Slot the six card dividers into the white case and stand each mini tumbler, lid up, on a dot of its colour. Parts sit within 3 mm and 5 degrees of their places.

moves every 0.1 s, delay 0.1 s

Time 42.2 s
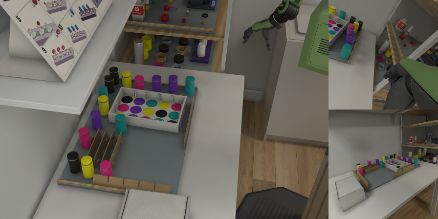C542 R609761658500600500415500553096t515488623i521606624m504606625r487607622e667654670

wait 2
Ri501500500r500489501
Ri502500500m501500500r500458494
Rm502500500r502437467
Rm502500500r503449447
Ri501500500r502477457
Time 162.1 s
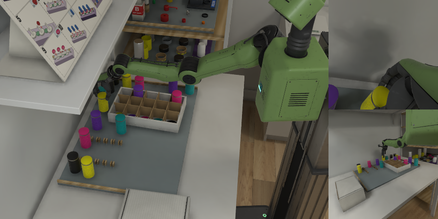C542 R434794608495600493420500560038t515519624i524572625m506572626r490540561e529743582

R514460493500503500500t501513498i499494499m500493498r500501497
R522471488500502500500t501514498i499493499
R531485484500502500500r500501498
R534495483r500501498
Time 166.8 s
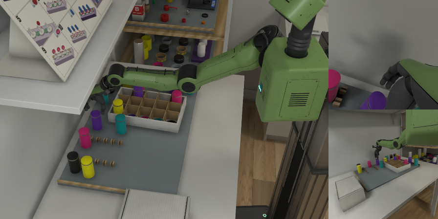C542 R429796584497600492408500540056t515511625i523582626m506582626r490540566e526744571

R499512500t500504500i500495500m500494500
R500508500t500504500i500495500m500494500
R500504500t500504500i500494500m500494500
R500502500t500504500i500494500m500494500
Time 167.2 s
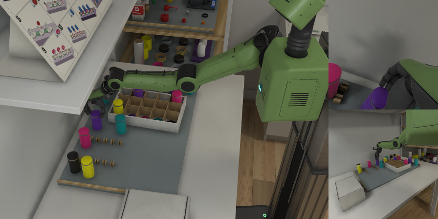C542 R429800584497600492408500540045t515516625i523576626m506574626r490540566e526744571

Rt500504500i500493500m500494500
Rt500500499i500493499m500499499
Rt500503499i500497499m500497499
Rt501509499i500497499m500496498r500500499
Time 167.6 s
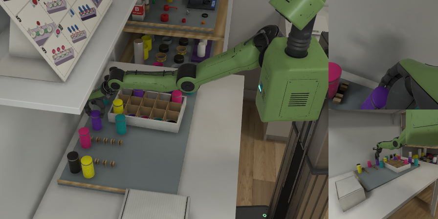C542 R429801584497600492408500540039t515516625i524571626m506570626r490540566e526744571

Rt501513498i500497499m500494498r500500497
Rt501512499m500495499
R500497500i499495499r500500497
R500487502r500500497
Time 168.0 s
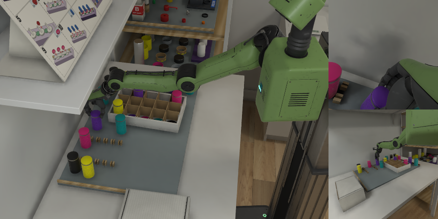C542 R429801584497600492408500540038t515518624i524571625m506570626r490540563e526744571

R501474507500502500500m500494498
R505461515500506500500r500500497
R510454522499509499500r500501497
R517452527499511499500t501513498i499494499m499493498
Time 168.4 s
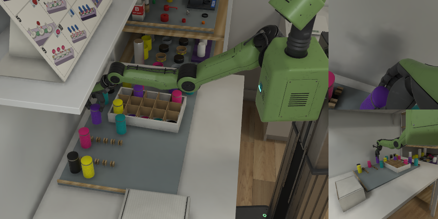C542 R430789588496600492411500545038t515518625i524571625m507570626r490540560e528745575

R523456529500513499500t501514498i499493499r500501498
R533464529500515499500r500501498
R541473529500516499500
R548487526500517499500r500501499
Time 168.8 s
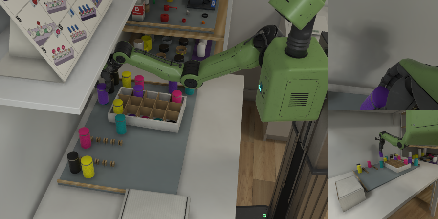C542 R439773598495600492420501559037t515518625i524570626m506569625r490542557e531747582

R551500523501517500500
R551515518501515500500
R547525513502512500500
R535529508501508499500
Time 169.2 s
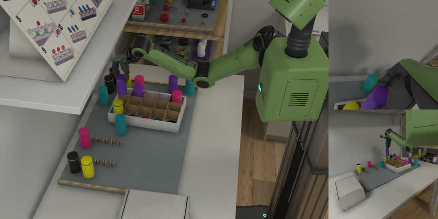C542 R459771608493600495436500577037t515518625i523570626m506569625r490542556e545756592

R521527505
R509517502500501500500
R503507500500500500500
hold
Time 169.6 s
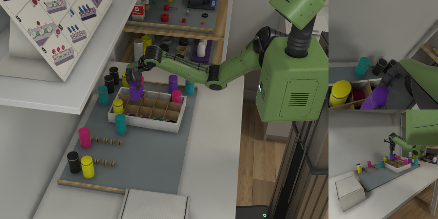C542 R470782611493600496442499581037t515518625i523570626m506569625r490542556e557762596

hold
R499511499500499500500
R499523499499498500500
R500531500499497500500
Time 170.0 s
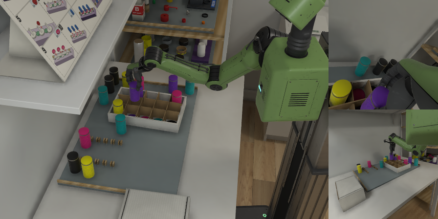C542 R470785610493600496441499581037t515518625i523570626m506569625r490542556e558763595

R500531501t500514497r500501500
R500525500499498500500
R500518500
R500509500500499500500
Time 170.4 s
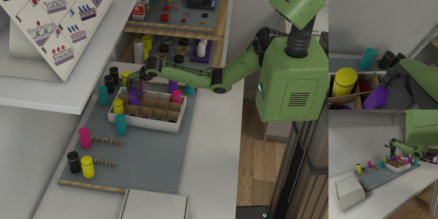C542 R469797610494600495438500579037t515518624i524571626m506569626r490543556e561765594

hold
hold
Rt500510499i500495499m500494498
R500499500t500503500i500498500m500498500
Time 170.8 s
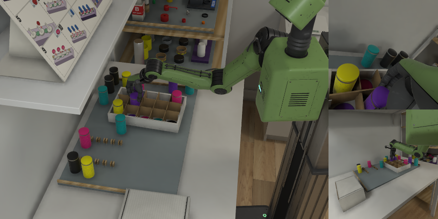C542 R470798611494600495438500578037t515518624i524570626m506569626r490543556e561765594

Rt500499500i500501500m500501500
Rt500498500i500503500m500502500
R500499499t500497500i500504500m500504500
R500496499t500496500i500504500m500504500
R500484499500502500500t500492500i500511500m500512500r500498504
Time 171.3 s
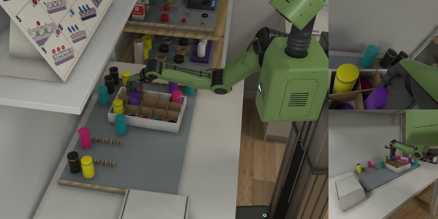C542 R470798611494600495438500578042t515515624i524573626m506572626r490543556e561765594

R499473501500503500500t500496500r500499505
R496471507500505501500r500499505
R492478516500507501500r500499505
R485489531499510503500r500499505
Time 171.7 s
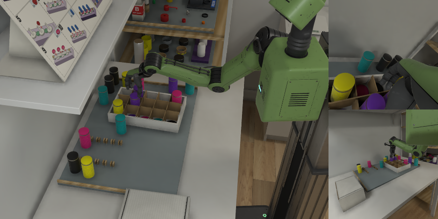C542 R468788612492600495442499582059t514510624i524584626m506583626r490542561e557761596

R479499545499513504500r500499504
R479504555498516506500
R483506560498517507500
R489507560498517507500
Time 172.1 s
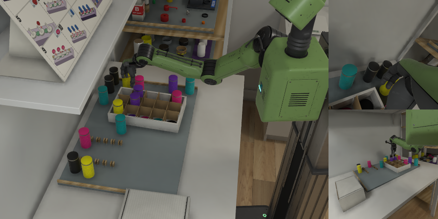C542 R460787631485599495460498592059t514510624i524584626m506584626r490541566e549753601

R495508558498516507500
R499513544498512506500
R502518528498507504500
R502513514
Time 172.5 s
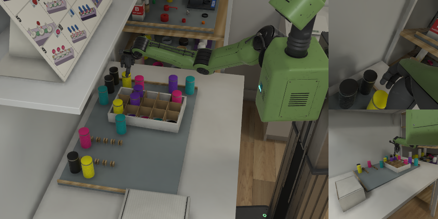C542 R457792652476597495479500598059t514510624i524584626m506584626r490541566e544745604

hold
hold
R502500500
R501501500t501504500i500497500m501495500
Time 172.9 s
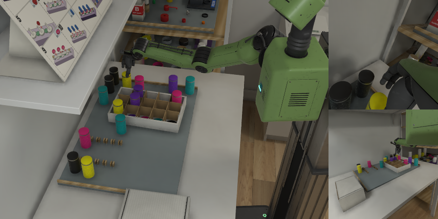C542 R458794654475597495480500598059t514510624i524584626m506584626r490541566e544745604

R501506500t501505500i500496500
R501511500m500494500
R501514499500499500500t500504500i500495500m500494500
R501512500t500504500i500495500m500494500
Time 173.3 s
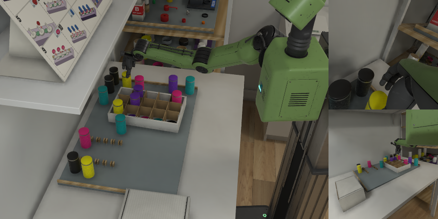C542 R458798655475597495480500598050t515514624i524580626m506578626r490541566e544746603

R501508500500499500500t500504500i500494500m500494500
R500504500t500504500i500494500m500494500
Rt500504500i500494500m500494500
R500501500t500499500i500493500m500499500
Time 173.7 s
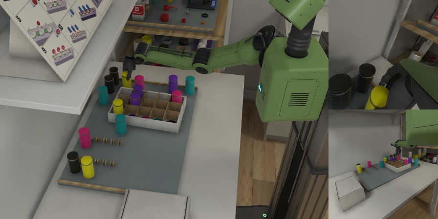C542 R458800655475597494478500598040t515518625i524574626m506572626r490541566e544746603

Rt500503499i500497499m500497498
Rt500509499i499497499m500496498r500500499
Rt501514498i499496499m500494498r500500497
Rt500511498i499496499m500496499
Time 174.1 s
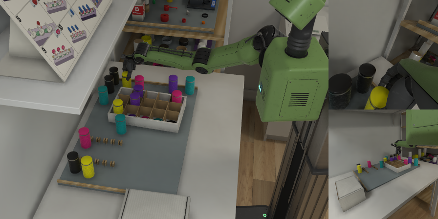C542 R458801655475597494478500598038t515517624i524571626m506570625r490541565e544746603

Rt500510499r500500497
R500498500r500500497
R500487499500501500500
R500472499501503500500r500500497
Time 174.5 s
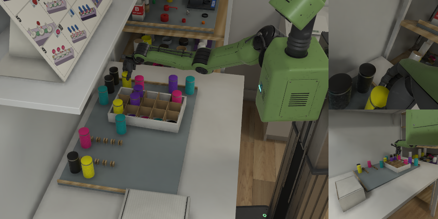C542 R458800654475597494479500598038t515518625i524572625m506570625r490541561e544746603

R502457497501505500500
R505449493501506500500m500495499r500501497
R511447486501506500500t501512498i499495499
R518450480502506500500t501513498i499494499m500494498r500501498
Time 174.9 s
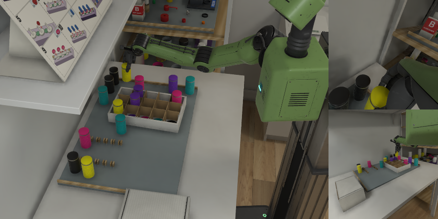C542 R459785653475597497484499599038t515518625i524572625m506570625r490541559e546745606

R527461473502506500500t501514498r500501498
R534472467502506500500
R539488464501506499500r500501499
R542502463501505499500
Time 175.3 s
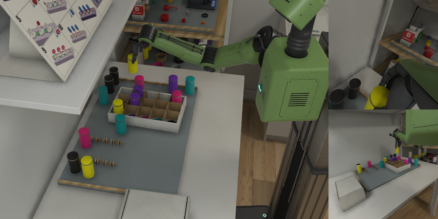C542 R469768643474596503493495600037t515519625i524572625m507570625r490542556e554749609

R543514464
R543521466500502500500
R543525469
R540526472499501499500
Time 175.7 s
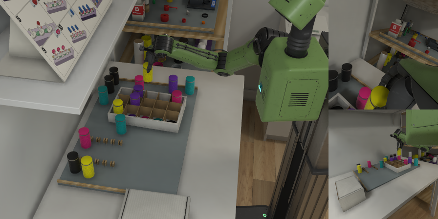C542 R490773627474596506499494600037t515519625i524572626m507570625r490543556e573757611

R534523478498500499500
R526518483
R514511490
hold
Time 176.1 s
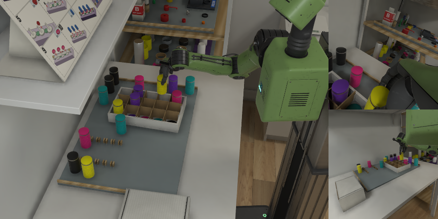C542 R503781618474597504499495600037t515519625i524572626m507570625r490543556e584760611

hold
hold
R499511499498500498500
R499522499497499497500
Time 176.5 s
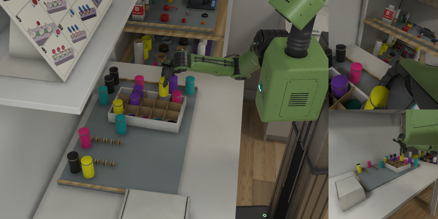C542 R503782618475597503499496600037t515519625i524572626m507570625r490543556e583761611

R499530500497497498500
R499532501498496500500
R500527502498497501500
R501519501499498501500
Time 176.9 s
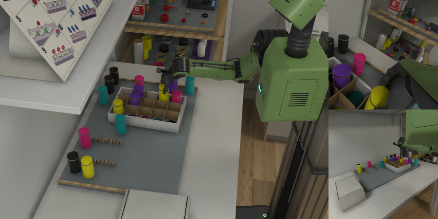C542 R503793618477597499495500600037t515519625i524572626m507570625r490543556e586763609

R501510500499498500500
hold
R500501500500500500500
hold
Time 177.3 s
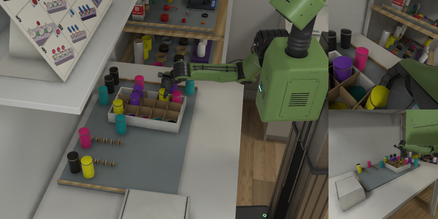C542 R503798618476597497493501600037t515519625i524572626m507570625r490543556e588763608

Rt500510498i500495499m500495499
Rt500503500i500498500m500498500
R500500500t500499500i500501500m500501500
Rt500498500i500502500m500502500
Rt500497500i500504500m500504500
Rt500496500i500504500m500504500
R500497500500501500500t500491500i500510500m500511500r500498504
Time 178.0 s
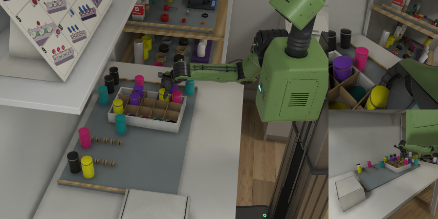C542 R503798618477597497493501600042t515516625i524574626m507573626r490543556e588763608

R500487500501503500500t500494500r500497506
R498477500501504500500t500497500r500497507
R491476505502504499500r500499506
R484482512502502498500r500500504
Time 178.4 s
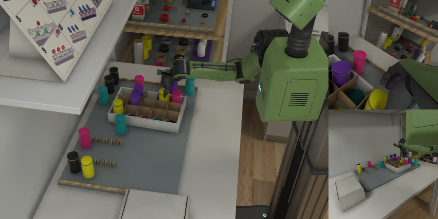C542 R502792618476597500497500600059t515509625i524584626m507583626r490540562e584762609

R473491522502499496500r500501503
R463497530502495495500
R458501536501493494500
R459502538501493494500
